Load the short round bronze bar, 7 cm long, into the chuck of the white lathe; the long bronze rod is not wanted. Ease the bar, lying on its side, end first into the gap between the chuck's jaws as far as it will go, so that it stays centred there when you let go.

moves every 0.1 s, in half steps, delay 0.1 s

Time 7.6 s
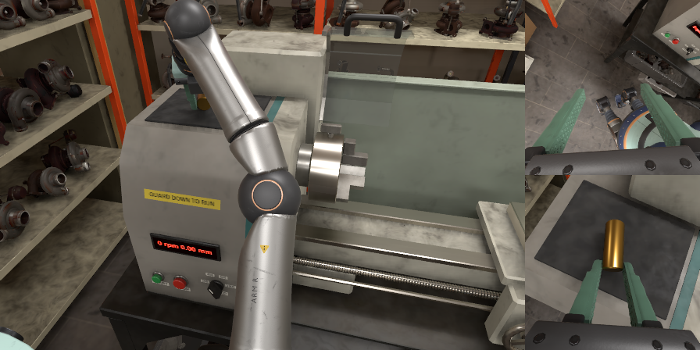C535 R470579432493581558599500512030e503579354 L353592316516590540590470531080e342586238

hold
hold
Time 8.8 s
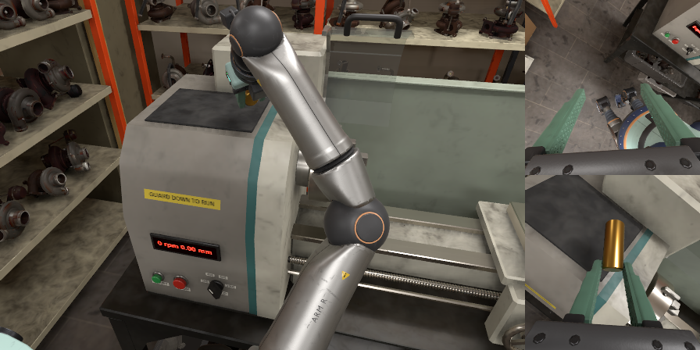C535 R500572418492567574590474534030e540592348 L353592316516590540590470531080e341586238

R590506467520478482500e556576506
R592512468520478482500e548578504
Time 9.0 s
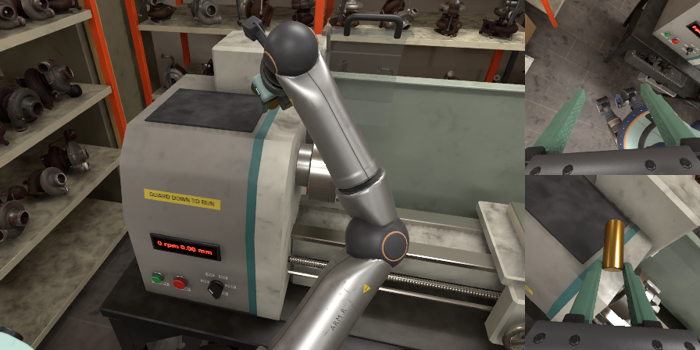C535 R511572414490562578585465539030e546601349 L353592316516590540590470531080e341586238

R593516469519478479500e540576501
R593520469519478479500e534574499
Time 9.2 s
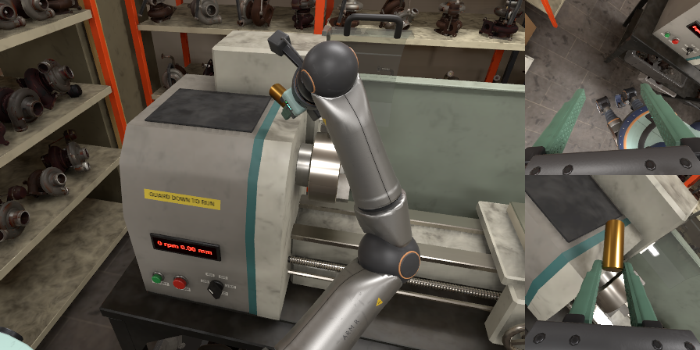C535 R521574411488557581579456543030e551609349 L353592316516590540590470531080e342586238

R592524471518478481500e531570494
R592528475518480481500e529572489
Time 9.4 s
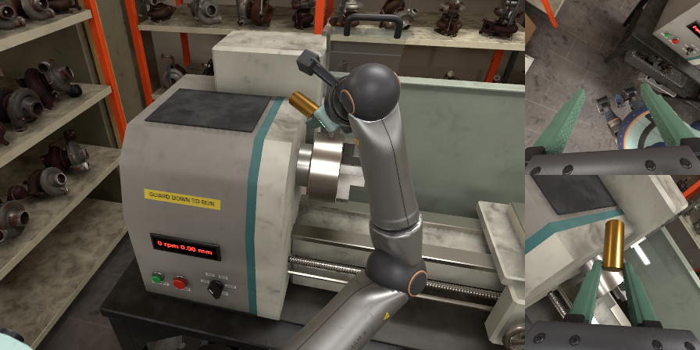C535 R529576408486553584573449545030e553614349 L353592316516590540590470531080e342586238

R591532477521480480500e528568483
R589538478521480480500
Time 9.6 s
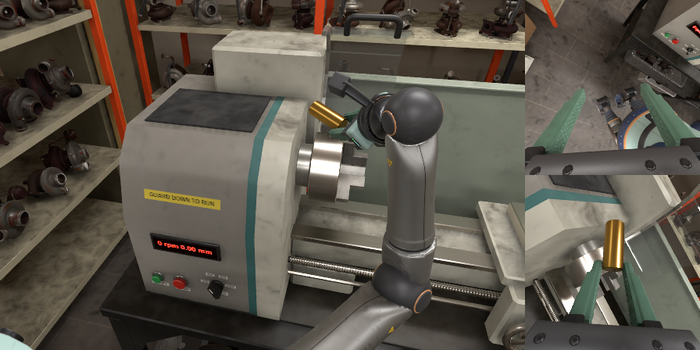C535 R541580405482547586563438547030e558625346 L353592316516590540590470531080e341586238

R588542480518480481500
R587544486518480481500
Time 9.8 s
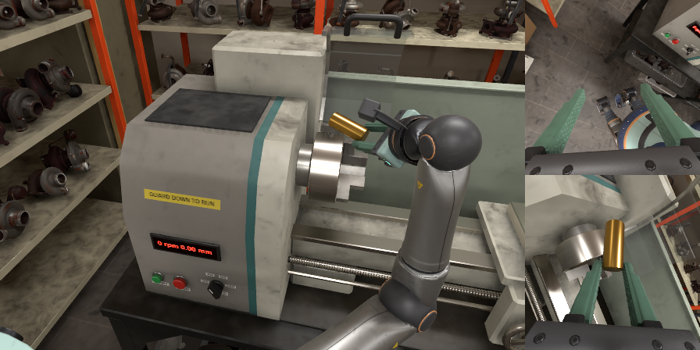C535 R552585402479542588554430547030e560633343 L353592316516590540590470531080e342586238

R582550493519480479500e521558459
R578556499519480479500e520554453
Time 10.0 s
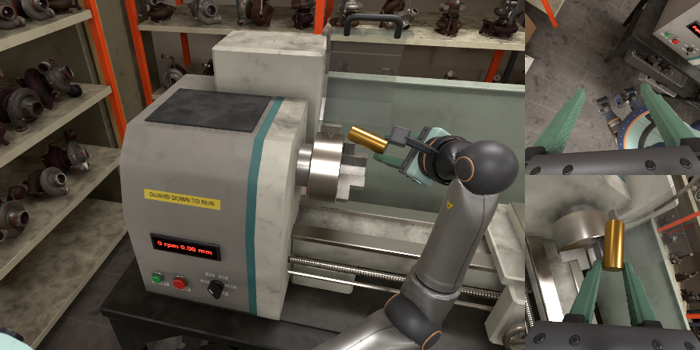C535 R561590401475538589545423546030e562639339 L353592316516590540590470531080e341586238

R572558505519480479500e512546465
R561562517519478479500
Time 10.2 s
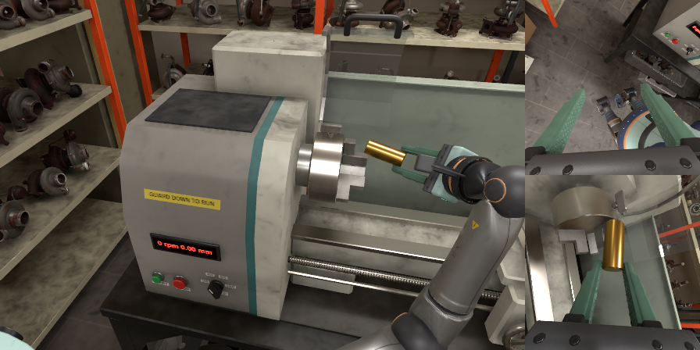C535 R567595401472535589537418544030e563642336 L353592316516590540590470531080e341586238

R548564530519478479500
R528558541517482482500
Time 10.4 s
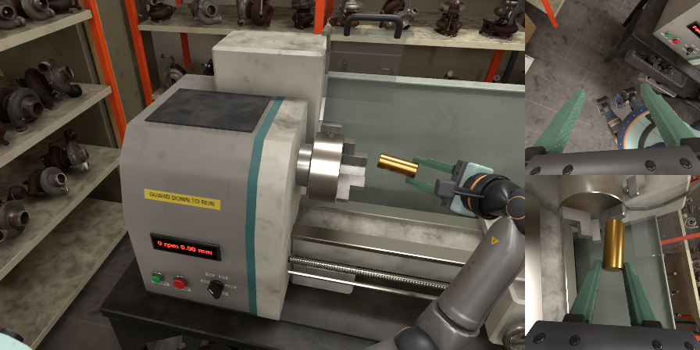C535 R576604404465530589524412540030e564648332 L353592316516590540590470531080e342586238

R511548544515486486500
R500532536509488490500
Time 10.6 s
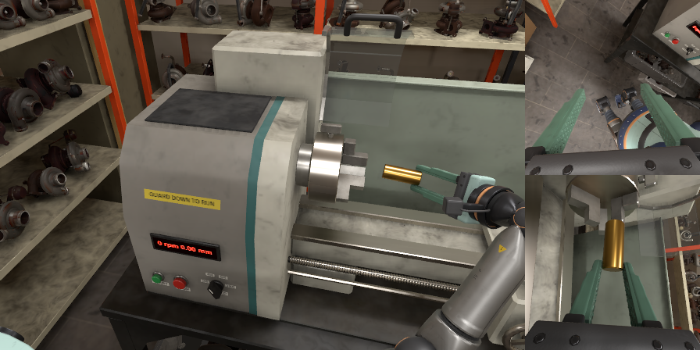C535 R578609407462528588518409537030e564649331 L353592316516590540590470531080e342586238

R493516524507492493500
R494506513
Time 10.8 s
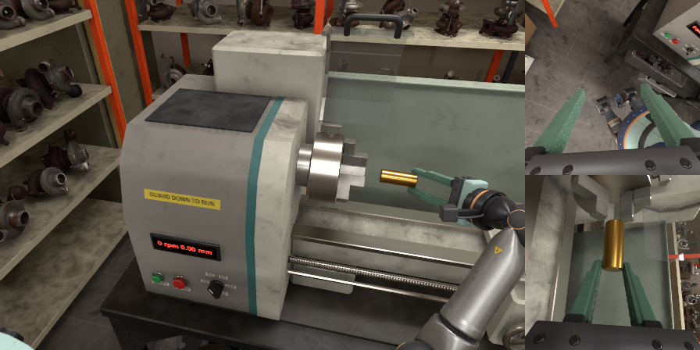C535 R579614412460526588512407534030e564651331 L353592316516590540590470531080e342586238

hold
hold
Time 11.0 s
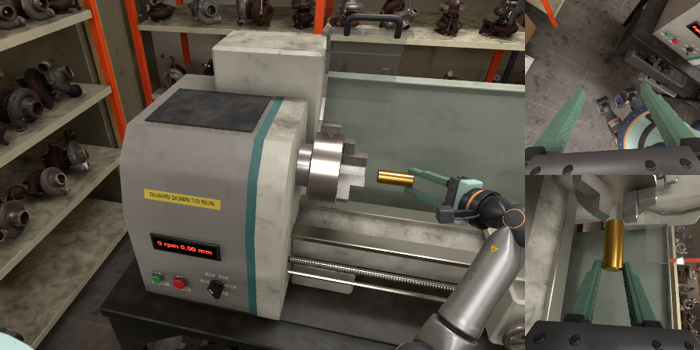C535 R578615414459526587510406532030e564651330 L353592316516590540590470531080e342586238

hold
hold
R500500507
